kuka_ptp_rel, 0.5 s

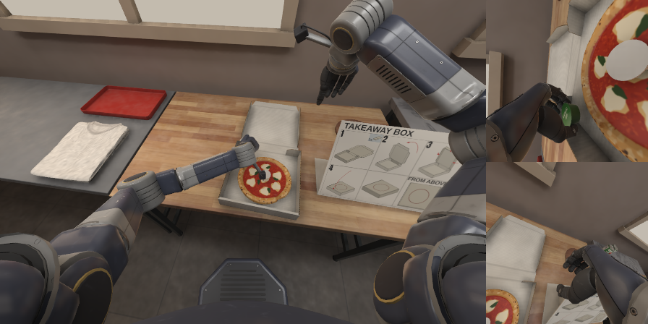R joints 41 97 -69 87 59 -100 69, 574 -240 344, 0 0 -100, 86 -51 0, 36, tips 15 22 124, 21 72 126, 4 72 125, -13 73 121, -28 75 109. L joints 10 52 -81 74 7 -63 20, 595 -2 48, 38 42 -82, -74 67 0, 41, tips 15 -18 124, 21 -74 125, 4 -75 126, -13 -68 122, -28 -71 109. Torso joints 596. Base. Head 0 54. Camera 108 -1 648, 59 0 -81, 0 -100 0

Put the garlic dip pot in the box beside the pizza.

R: GRIP(35.8)
L: PTP_REL {A1 -0.60, A2 -0.85, A3 -1.77, A4 -3.00, A5 -1.31, A6 2.87, A7 2.33}
L: GRIP(26.2)
